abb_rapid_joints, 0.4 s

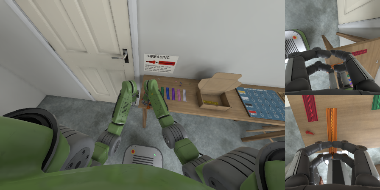R joints -27 -2 53 50 136 123 -101, 494 7 26, 3 -1 -100, -8 -100 0, 0, tips 18 -8 130, 18 5 130, -18 9 131, -18 -9 131. L joints -11 -20 50 86 132 126 -43, 492 131 75, 26 0 -96, 95 -16 26, 0, tips 0 0 147, 18 -11 108, -18 -11 109, -18 11 109. Torso joints 716. Base. Camera 103 10 750, 54 7 -84, 13 -99 0
T_ROB_R: MoveAbsJ [-27.0,-2.2,52.9,50.4,135.9,123.4,-101.4], vmax, fine, tool0;
T_ROB_R: g_MoveTo 0.0;
T_ROB_R: Set_thumb [18.4,-7.6,129.9];
T_ROB_R: Set_index [18.4,5.5,130.3];
T_ROB_R: Set_middle [-18.4,8.9,131.2];
T_ROB_R: Set_ring [-18.4,-9.0,131.2];
T_ROB_L: MoveAbsJ [-11.1,-19.6,50.1,85.5,132.5,125.8,-43.4], vmax, fine, tool0;
T_ROB_L: g_MoveTo 0.0;
T_ROB_L: Set_thumb [0.5,0.0,147.1];
T_ROB_L: Set_index [18.4,-11.0,108.2];
T_ROB_L: Set_middle [-18.4,-11.5,108.6];
T_ROB_L: Set_ring [-18.4,11.5,108.7];
Set_torso [716.1];
Set_base [0.0,0.0,0.0];

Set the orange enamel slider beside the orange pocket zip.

T_ROB_R: MoveAbsJ [-29.2,-8.3,53.0,55.2,136.8,121.7,-98.1], vmax, fine, tool0;
T_ROB_R: g_MoveTo 0.4;
T_ROB_R: Set_thumb [18.4,-6.5,129.2];
T_ROB_R: Set_index [18.4,3.3,129.2];
T_ROB_R: Set_middle [-18.4,3.9,128.7];
T_ROB_R: Set_ring [-18.4,-4.0,128.7];
T_ROB_L: MoveAbsJ [-11.1,-19.5,50.0,85.4,132.5,125.8,-43.4], vmax, fine, tool0;
T_ROB_L: Set_thumb [0.4,-0.8,146.3];
T_ROB_L: Set_index [18.4,-10.9,108.1];
T_ROB_L: Set_middle [-18.4,-11.5,108.9];
T_ROB_L: Set_ring [-18.4,11.5,108.9];
Set_base [0.1,0.0,0.0];
